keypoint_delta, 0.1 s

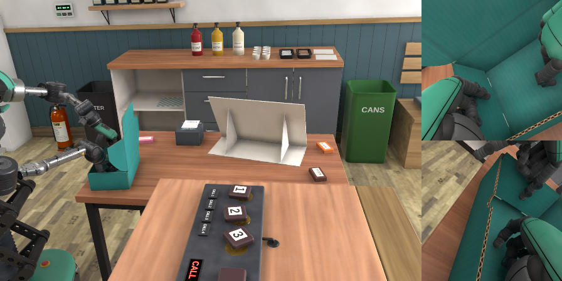R -471 803 1371, 1 100 0, 20 -1 98, 41, tips 14 9 117, 15 86 119, 6 43 74, -10 40 66, -21 39 60. L -492 757 1511, -15 99 -6, -99 -15 -3, 70, tips 15 12 123, 17 -102 125, 6 -43 75, -10 -40 66, -21 -39 60. Base. Camera 814, -2 43 90, 100 5 0

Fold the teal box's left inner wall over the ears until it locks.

R501519500495498488498501503t499497501i500507501m500500499r499500500l500501500 L500513486494500526502501540t500500500i498495498m501501497r500500500l500500500 B500500500
